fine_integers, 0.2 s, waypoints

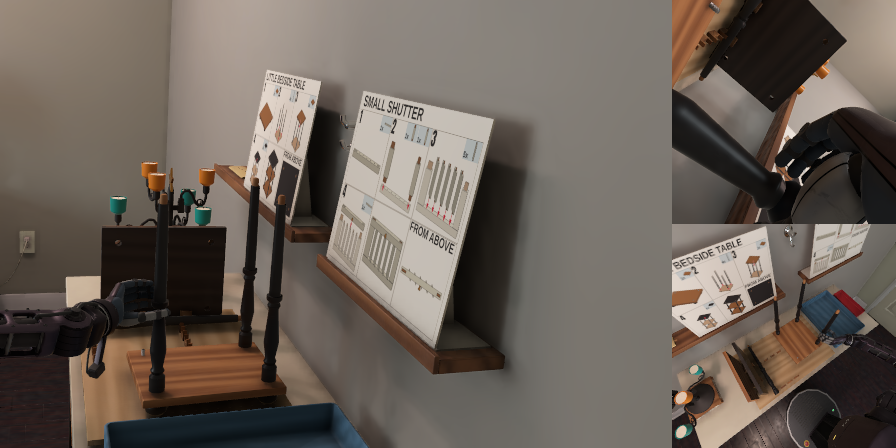R 428 -313 223, 100 3 0, -3 100 3, 44, tips 12 10 104, 18 68 105, 3 68 105, -10 68 103, -23 69 92. Base. Camera 66 -1574 707, 48 85 -23, 88 -47 9
42818,-31320,22331,-4,15755,508,4448,1221,1048,10412,1778,6752,10515,339,6760,10488,-1033,6812,10258,-2274,6937,9187,0,0,0

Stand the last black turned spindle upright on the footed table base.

40729,-31349,22290,-3,15756,507,4459,1248,1008,10406,1770,6807,10499,310,6780,10476,-1029,6833,10260,-2274,6932,9189,1,-5,0
